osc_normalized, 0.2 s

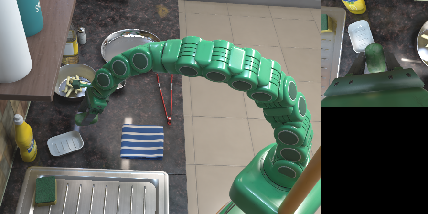R 675 470 101, 24 43 -87, 88 -47 1, 53. Camera -104 958 1231, 42 -49 -76, -70 -71 7

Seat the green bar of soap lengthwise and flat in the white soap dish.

[-0.016, 0.270, -0.041, 0.005, 0.002, 0.141, 0.09]
